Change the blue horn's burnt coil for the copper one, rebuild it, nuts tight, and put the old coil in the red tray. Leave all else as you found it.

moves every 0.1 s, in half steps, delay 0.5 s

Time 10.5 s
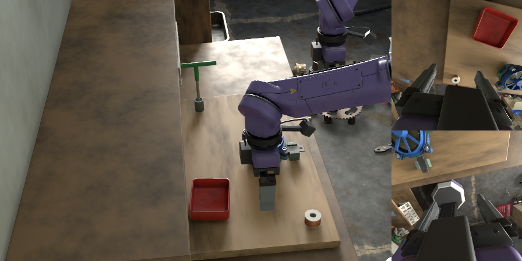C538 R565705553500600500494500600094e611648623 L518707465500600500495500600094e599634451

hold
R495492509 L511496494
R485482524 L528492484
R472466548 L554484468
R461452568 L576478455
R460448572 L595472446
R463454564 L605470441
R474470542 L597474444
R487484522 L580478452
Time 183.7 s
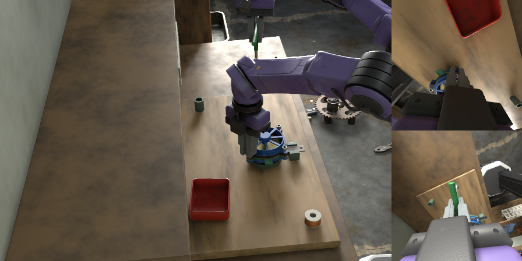C538 R523692594500600500598500483011e586675634 L513723514500600500425500566009e566638456

hold
hold
L491486498
L477476498
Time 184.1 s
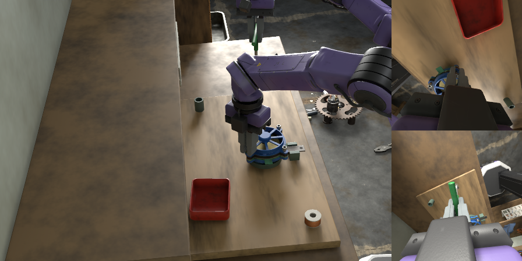C538 R523692594500600500598500483011e586675634 L513721514500600500419500558009e567637457

L450486496502500500500
L431514493
L442558493e457552509
L465586497e463548507
L492592500
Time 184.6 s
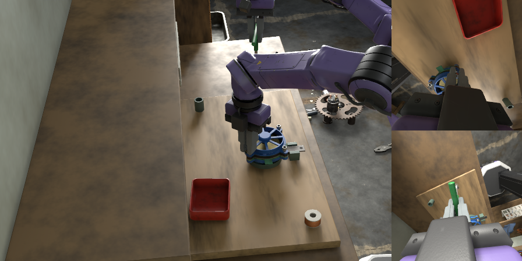C538 R523692594500600500598500483011e586675634 L513720514500600499418500558009e568636457

L500576500
L502552500
L500534498
L502520500
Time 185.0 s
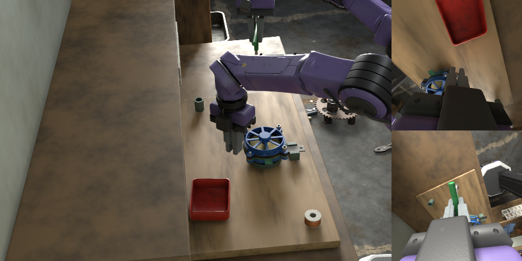C538 R523692594500600500598500483011e586675634 L503721513501600500418501557009e563642459

L502508500
hold
hold
L500502500500500500512
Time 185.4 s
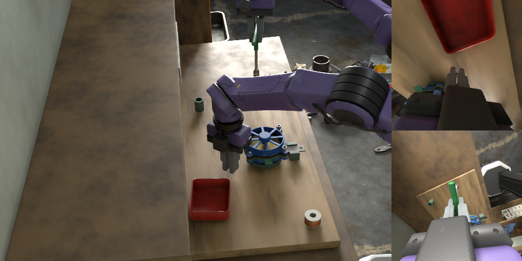C538 R523692594500600500598500483011e586675634 L502735513500600500418500558009e559648460

hold
hold
L500500500
L500496500
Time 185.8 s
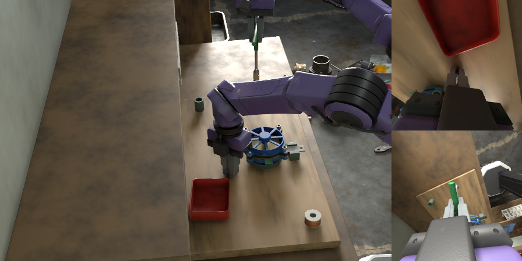C538 R523692594500600500598500483011e586675634 L502738513500600500418500558009e558648461

L500480500
L500458500
L502428500
L507408503e520468488
L524406518500502500500
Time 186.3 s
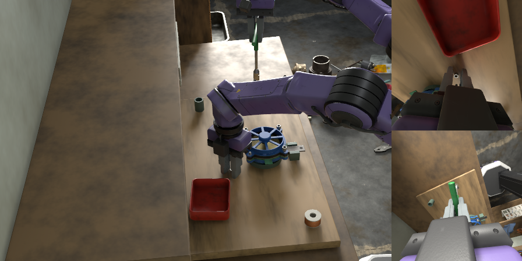C538 R523692594500600500598500483011e586675634 L502738513500600500418500558021e558649461

L546422536500504500500
L572446555500508500500
L587464568500508500500
L596478573500508500500
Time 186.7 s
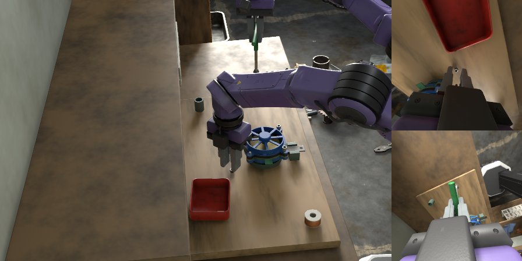C538 R523692594500600500598500483011e586675634 L502730513500600500418500558021e560646460

L596484575500508498500e535478532
L594486573500508498500e533482530
L587490568500508498500e528488529
L567506552500506500500
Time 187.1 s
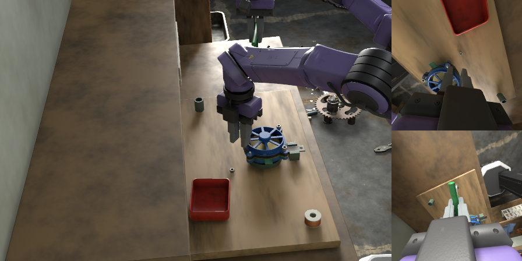C538 R523692594500600500598500483011e586675634 L510717519499600500420499560021e565639460

L545520532500506500500
L521522514
hold
hold
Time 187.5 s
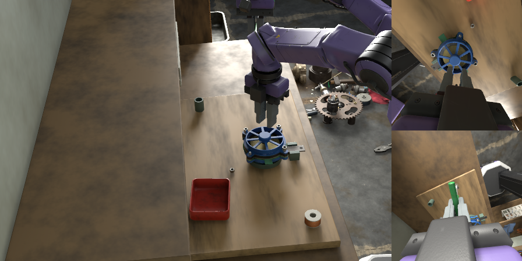C538 R523692594500600500598500483011e586675634 L527714533500600500423500564021e572634466

hold
hold
L500512500
L500526500
